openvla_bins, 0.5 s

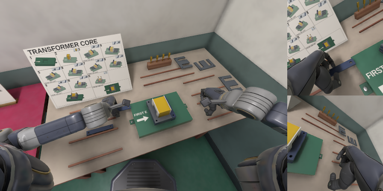R 270 45 551, 0 57 82, 0 -82 57, 28, tips 16 17 107, 16 76 108, 6 44 74, -10 40 66, -21 40 59. L -132 76 623, 20 52 83, 29 78 -56, 8, tips 18 -30 107, 18 -62 108, 7 -45 62, -10 -43 56, -22 -42 51. Base. Head 0 55. Camera 591, 0 -57 -82

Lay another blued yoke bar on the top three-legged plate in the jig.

128 128 128 128 128 128 72 128 128 128 128 128 128 128 128 128 128 128 128 128 128 128 153 113 117 129 170 186 0 128 128 128 128 128 128 128 128 128 128 128 128 128 128 128 128 128 128 128 128
